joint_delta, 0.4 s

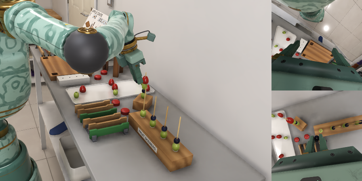R joints 112 98 -107 135 97 -95 -93, 363 -432 191, 36 -14 -92, -34 -94 1, 17. L joints 123 41 -92 143 147 -100 131, 255 138 282, 0 0 -100, 0 100 0, 110. Torso joints 364. Base. Camera -282 -969 548, 69 58 -43, 67 -74 8

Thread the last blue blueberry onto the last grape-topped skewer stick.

R498499500480497512478498 L500499500500500500500500 B500500500
